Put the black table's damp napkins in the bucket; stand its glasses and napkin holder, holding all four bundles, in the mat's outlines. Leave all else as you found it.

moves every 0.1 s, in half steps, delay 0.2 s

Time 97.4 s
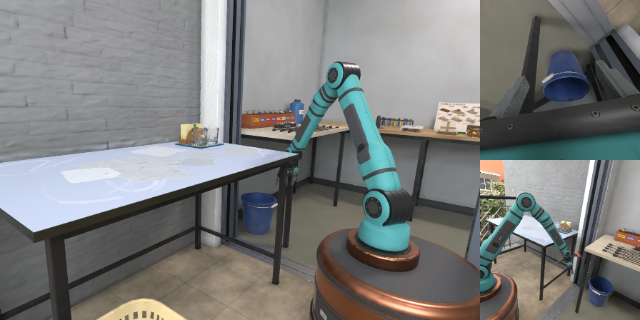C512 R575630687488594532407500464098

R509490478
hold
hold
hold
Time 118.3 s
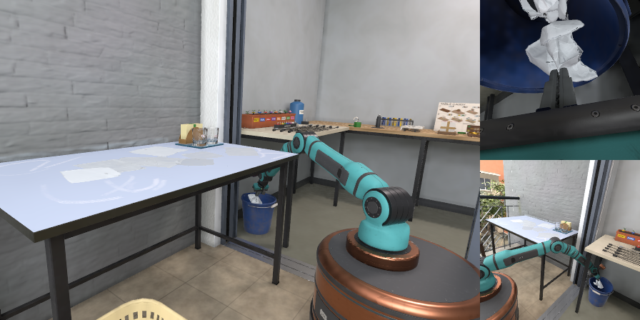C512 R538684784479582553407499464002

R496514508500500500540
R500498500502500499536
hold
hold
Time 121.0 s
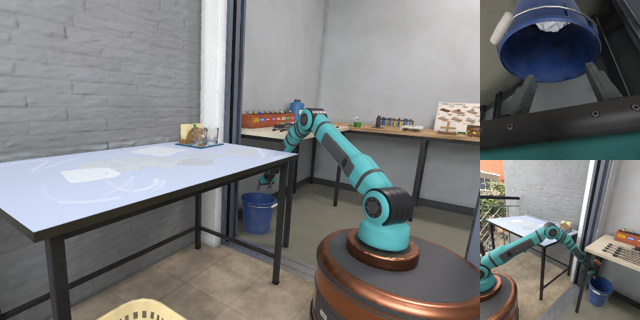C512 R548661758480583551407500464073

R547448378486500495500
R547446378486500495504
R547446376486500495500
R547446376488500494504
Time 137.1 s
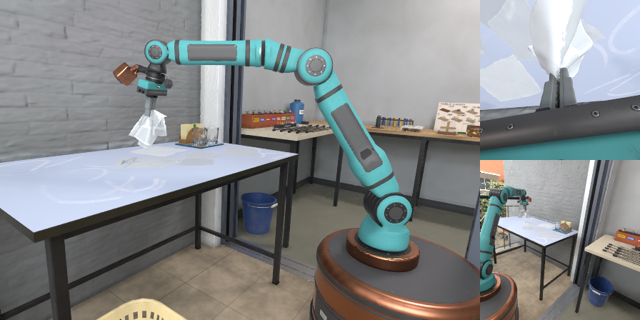C512 R413520531478597511455499411002

R611496583502512499500
R611496583500514500500
R611496583499514498500
R611496583499514498500
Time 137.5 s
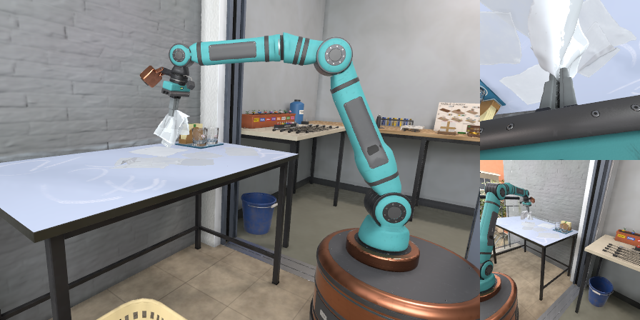C512 R432520546479597512448499415002

R611496583500514497500
R612496581502514499500
R612496581502514499500
R612496584500512500500
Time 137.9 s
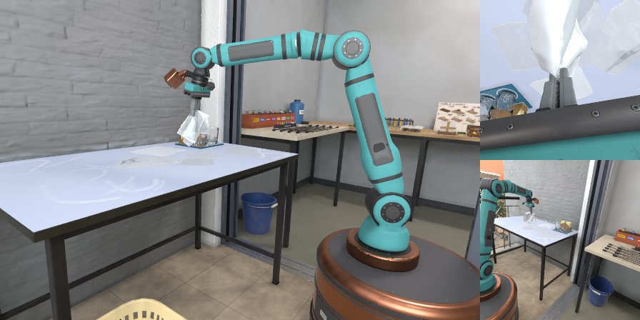C512 R452520561481597513441499419002

R612496584499512498500
R611496583499512498500
R611496583502514499500
R611498583502514499500
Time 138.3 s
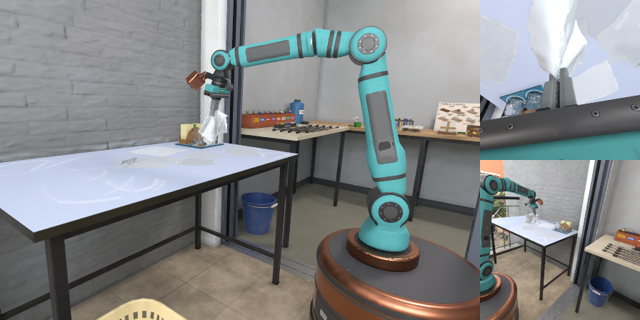C512 R471520575482597514435499424002

R611498583502514499500
R609496581502514499500
R607496580502514499500
R597496570502512499500
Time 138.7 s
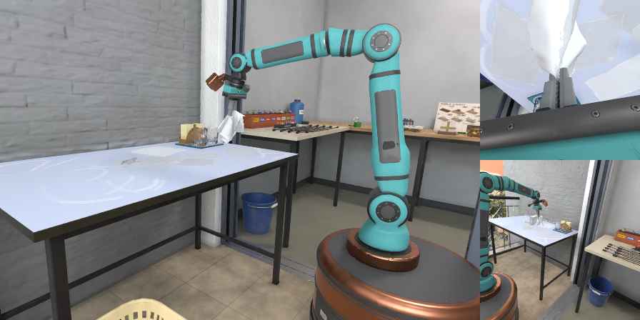C512 R490520590483597516429499430002

R581498559502510499500
R556498538
R530498520
hold
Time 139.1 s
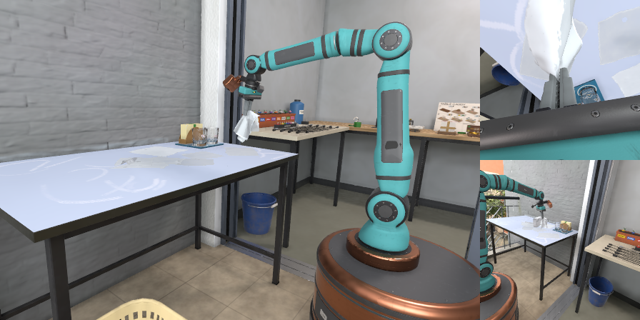C512 R509520604485597517423499436002

hold
hold
hold
hold
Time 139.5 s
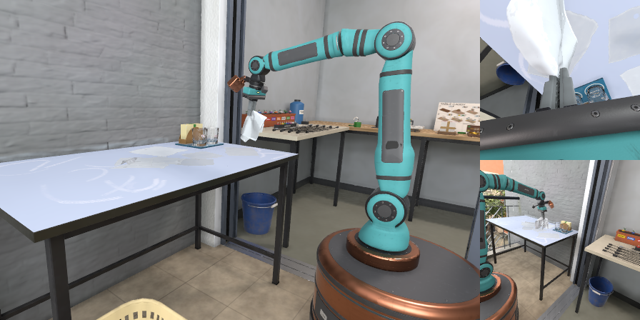C512 R511520606485597518423500437002

R502498499
hold
hold
hold
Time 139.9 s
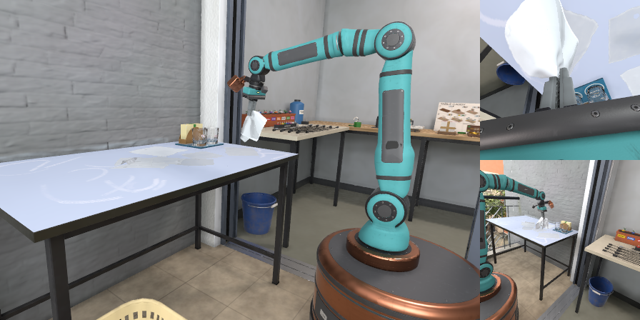C512 R511520606486597518423500437002

hold
hold
hold
hold
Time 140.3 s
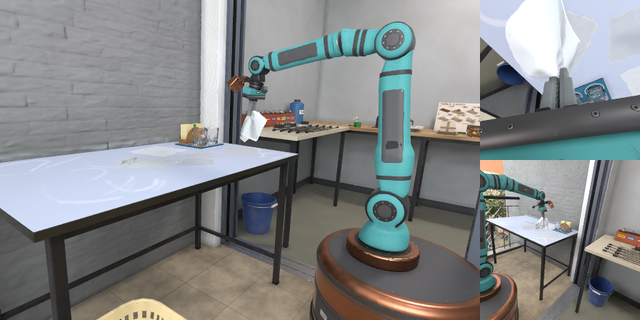C512 R511520606486597518423500437002

hold
hold
hold
R523498515498504501500
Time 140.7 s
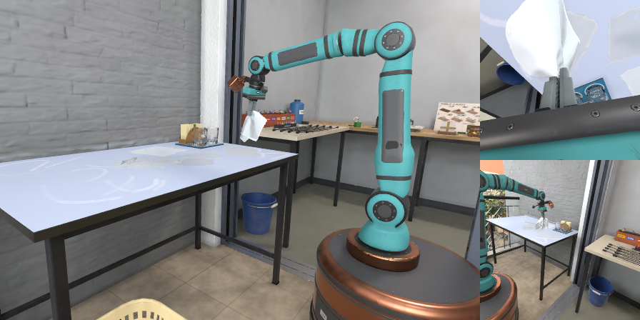C512 R511520606486597518423500437002

R548498532498506501500
R579498553500510500500
R597498568500512500500
R607498578500514500500
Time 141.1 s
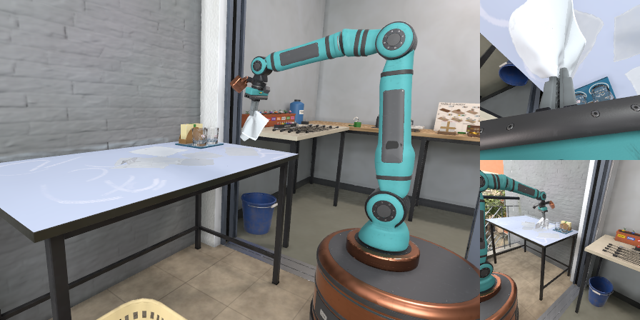C512 R516520610486597518421499438002

R609498581500514500500
R609498581502514499500
R608496579502512499500
R608496579502512499500
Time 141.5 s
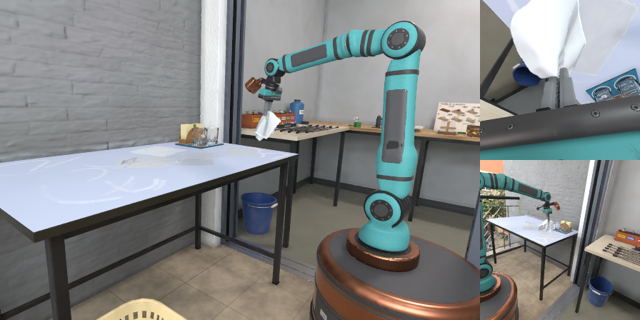C512 R534521623487597518417499445002

R608498579502512499500
R609502581502514499500
R608508579502514499500
R607520578502514499500
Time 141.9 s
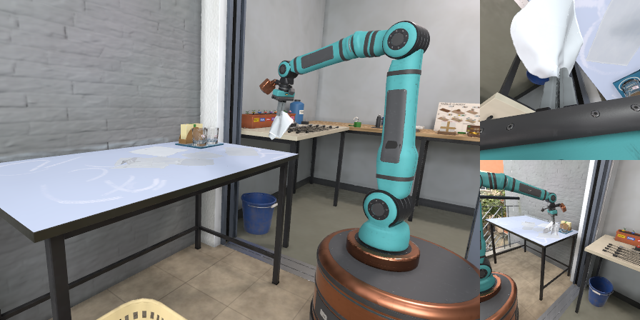C512 R553521637488597519413499451002

R603536576502512499500
R594558570503512500500
R582578561502510499500
R567598547502508499500
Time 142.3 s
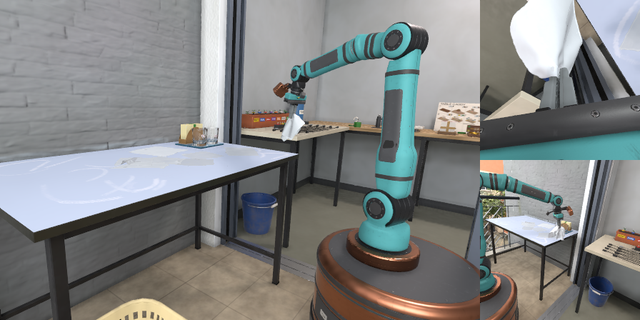C512 R572525651490597520409499459002

R552612536502506499500
R535622524
R522628513502502499500
R511630504
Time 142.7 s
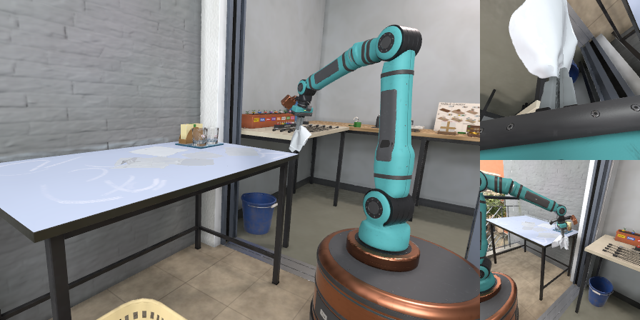C512 R583543660491597521407499463002

R504630499
R500630497
R500630497
R499630498
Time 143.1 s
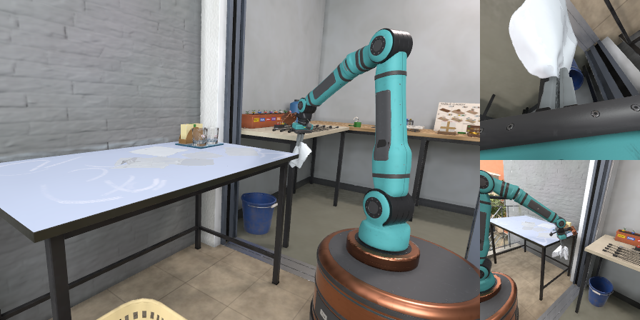C512 R585566662491597522407500464002

R500630500
R496630505503500500500
R494628512
R491628522504500502500
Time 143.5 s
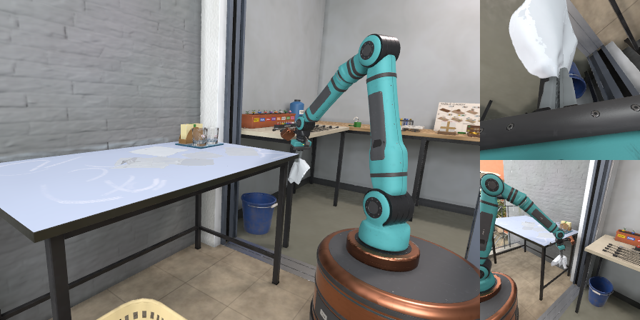C512 R585590662491597522407500464002

R488624531
R485620543504500502500
R479614555507500502500
R474606569510500503500
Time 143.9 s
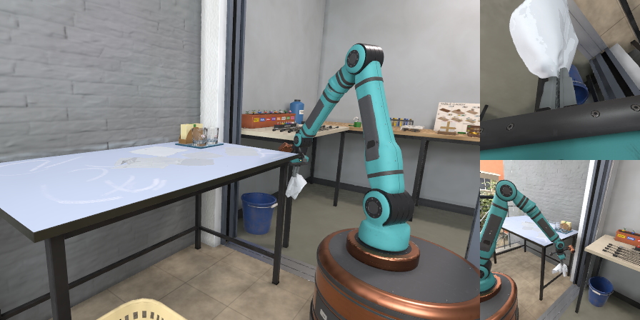C512 R583613666491597523407500464002

R468596581510500503500
R464582593511500504500
R460572601511500504500
R458558608514500505500
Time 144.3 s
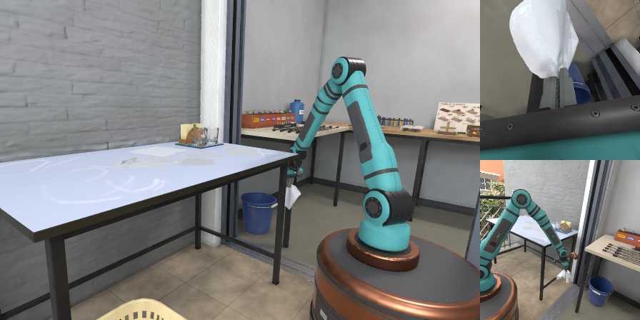C512 R578632679489596528407500464002

R454548616514500505500
R453536622514500505500
R453526624514500505500
R453518624515500507500
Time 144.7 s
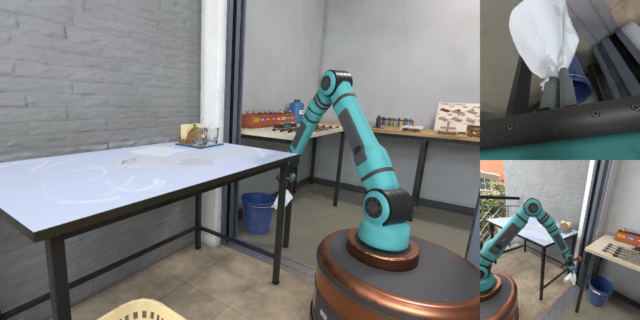C512 R571644699487593534407500464002

R451512626515500507500
R452510627515500507500
R451508628514500505500
R452508627514500505500
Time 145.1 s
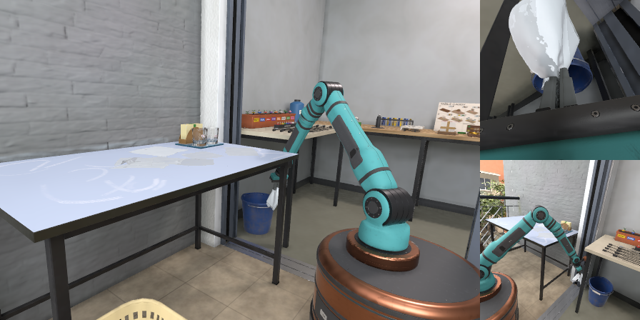C512 R562648721484590541407500464002

R452508627516500505500
R452508627516500505500
R451512626515500507500
R453524622514500505500
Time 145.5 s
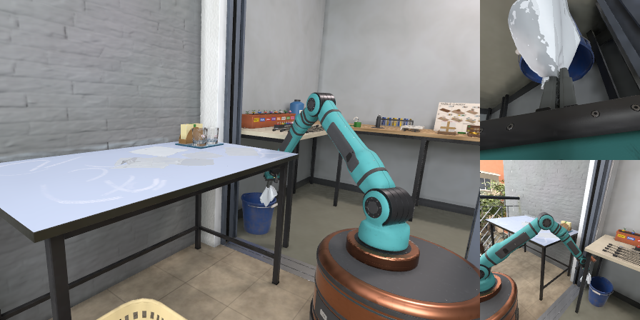C512 R554651743481586548407500464002

R457540616511500504500
R461560606510500503500
R464578593
R470594577503500500500
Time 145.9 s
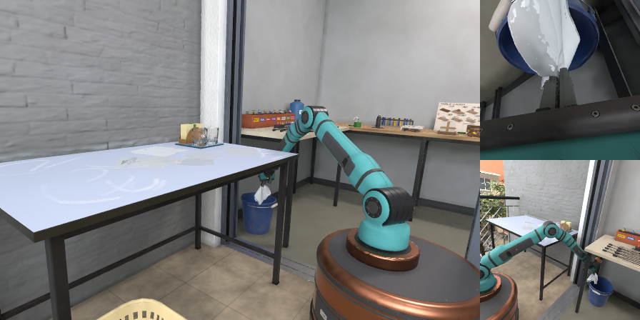C512 R545657765479582553407500464002

R474604566500500500500
R477608559
R479608555500500500500
R482592546500500500500
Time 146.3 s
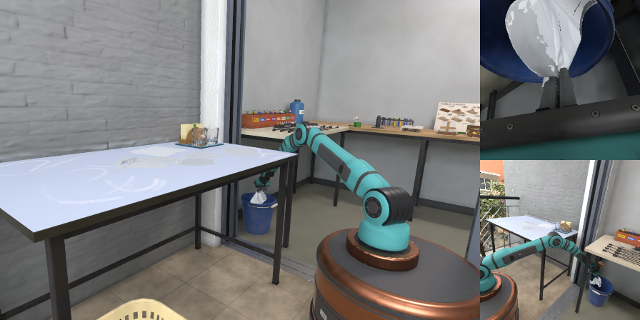C512 R540674779479582554407500464002

R486570535500500500540
R491536522500500500540
R497512510500500500540
R500498503500500500540
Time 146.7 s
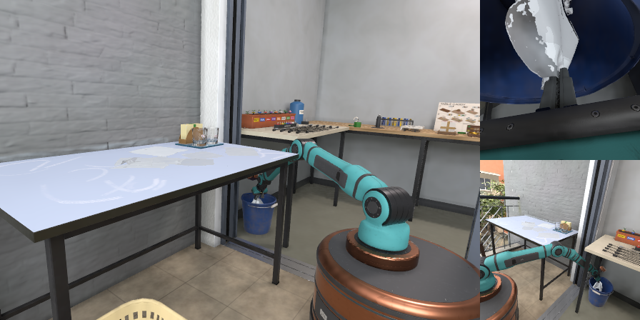C512 R537691787479582553407500464013

R502494499500500500528
hold
hold
hold
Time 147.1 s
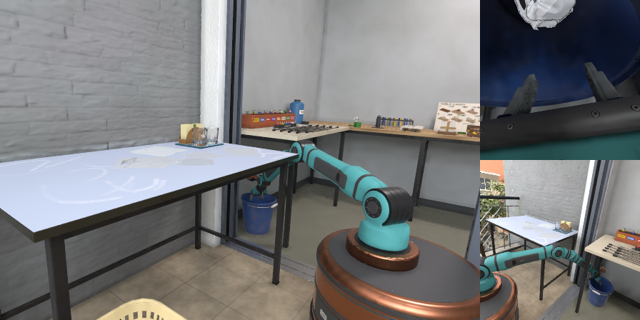C512 R537692787480582553407500464070

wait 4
R499494498
hold
hold
R507474482
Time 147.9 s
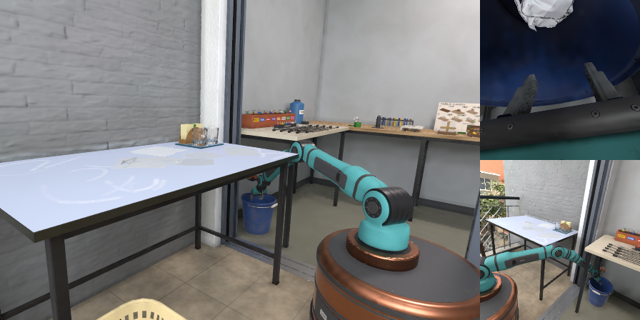C512 R537692787480582553407500464070

R514450462
R524420438
R529404424
R531400415
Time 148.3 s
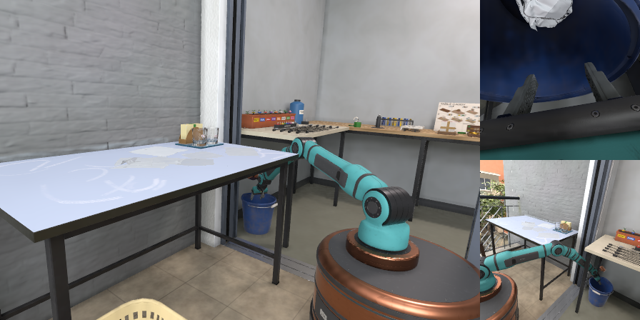C512 R538687784479582553407500464070

R534400411497500500503
R536406404496500498500
R538412397493500498503
R541420390492500496500
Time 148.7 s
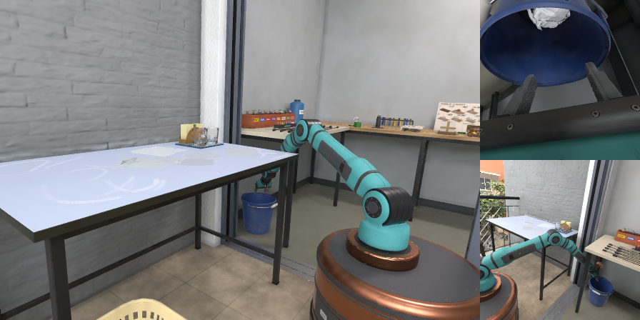C512 R544669767479582553407500464073

R543430386489500496503
R545440382489500496500
R545444380488500497504
R547446378486500495500
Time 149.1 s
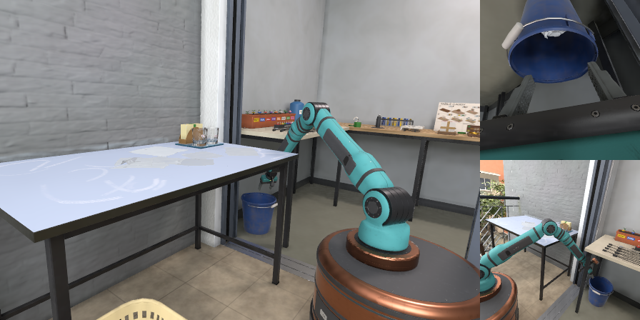C512 R551657750481585550407500464079

R547446378486500495504
R547448378488500494500
R546448377489500496504
R547448378488500494500
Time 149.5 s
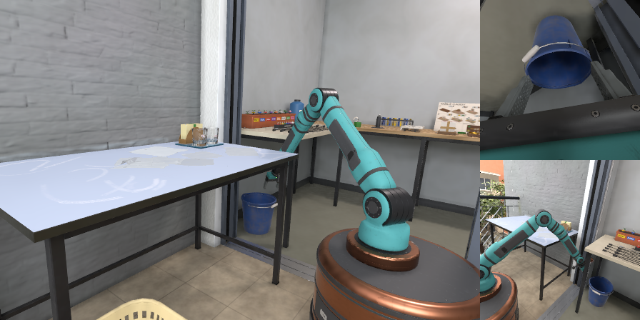C512 R560647726483589543407500464087

R547448378486500495504
R547448378486500495500
R547448378488500497503
R547448378489500496500
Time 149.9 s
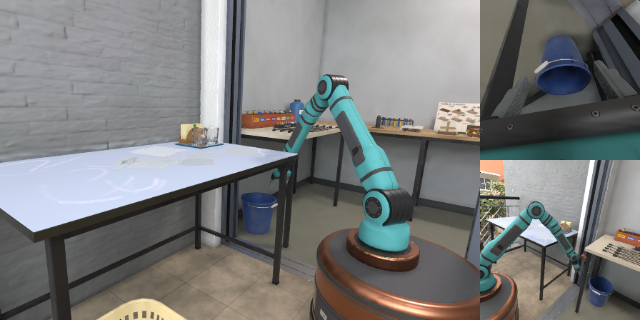C512 R567639707486591538407500464095

R545448382489500496500
R538456400489500496500
R529466421490500497500
R518480454493500498500
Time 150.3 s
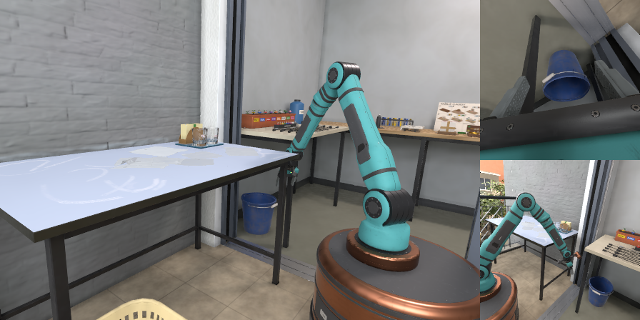C512 R575631686488594532407500464098

R508490477496500498503
hold
hold
hold
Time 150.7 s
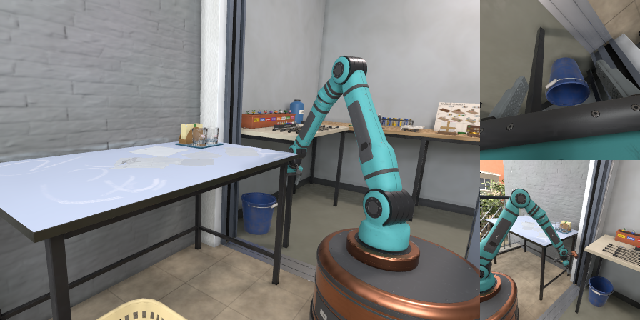C512 R578628679489595529407500464101

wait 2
R507474482497500500500
R515450464
R523416443494500499500
R527398433493500498500
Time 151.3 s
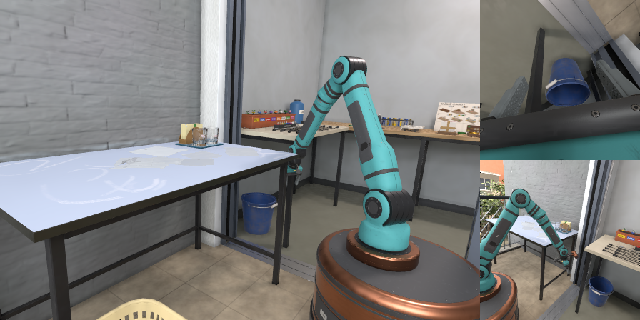C512 R578627678489595529407500464101

R527386433493500498500
R525378439493500498500
R520374450
R516370458496500498500
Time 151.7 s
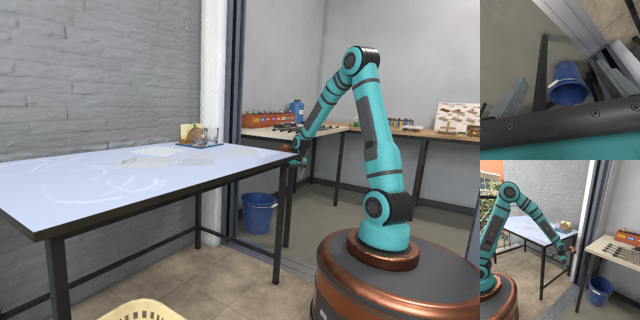C512 R583611668490596525407500464101

R513366468
R510364473
R508362477
R503364478
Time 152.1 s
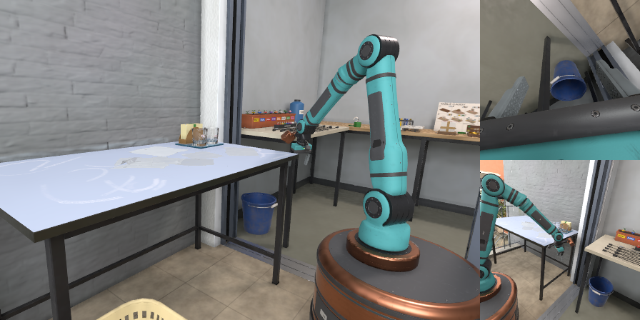C512 R586589660491597523407500464101

R493366470499498498500
R478370464
R459382451498494497500
R440398442498494497500
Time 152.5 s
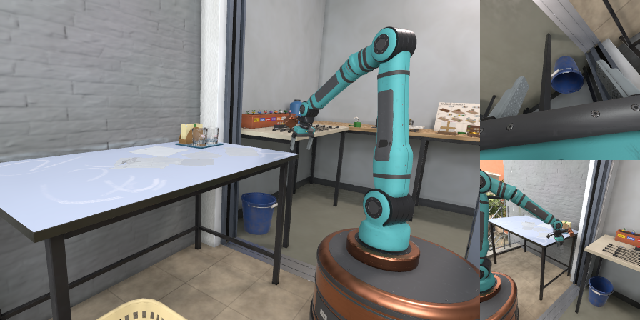C512 R586562655491597523407500463101

R419424433498490497500
R405448428498490497500
R393472425496488498500
R389488423496488498500
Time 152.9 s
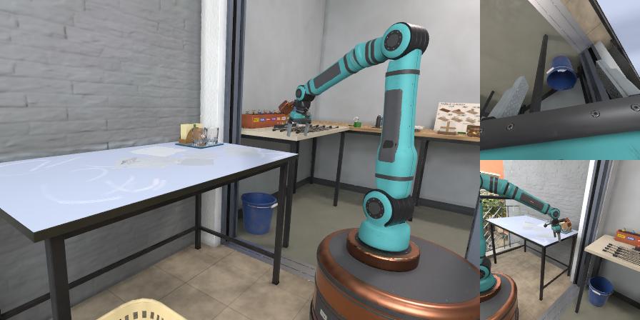C512 R577546646492597521408501460101

R385502425496488498500
R385508425496488498500
R384510427496488498500
R385510425496488498500
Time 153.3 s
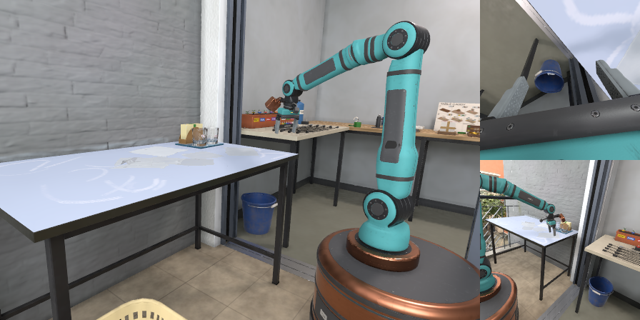C512 R558543633493598519411503454101

R385510425496488498500
R385510425495488496500
R384510427495488496500
R384510427496488498500
